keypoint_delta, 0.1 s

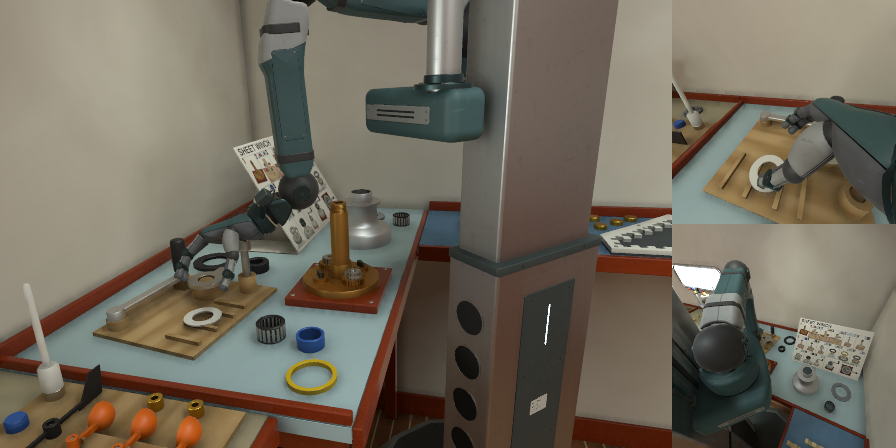R -252 326 748, -33 74 -59, -90 -6 42, 80, tips 15 -1 124, 21 94 125, 4 94 125. Base. Camera 408, -1 30 95, 100 4 0

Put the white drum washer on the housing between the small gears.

R499515496498499500497494497t500500500i500500500m500499500 B500500500
